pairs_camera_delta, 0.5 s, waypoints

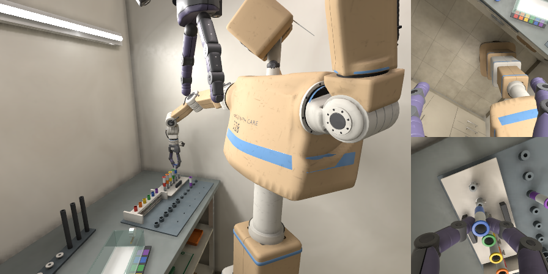R -191 183 1368, 2 97 25, 74 15 -66, 9, tips 0 -12 145, 0 14 146. L -11 -73 329, 2 97 25, -33 -23 91, 126, tips 0 75 146, 0 -74 147. Base. Camera 646, -1 -97 -25

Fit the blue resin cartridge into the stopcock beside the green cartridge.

R: position x=+0 y=+12 z=+3 rotation rx=-0.2 ry=+0.1 rz=-0.5 grip=-9 thumb thumb_x=+0 thumb_y=+15 thumb_z=-7 index index_x=+0 index_y=-22 index_z=-10 | L: position x=+0 y=+0 z=+0 rotation rx=-0.1 ry=+0.0 rz=+0.0 | base forward=+0 left=+0 turn_left=+0.0
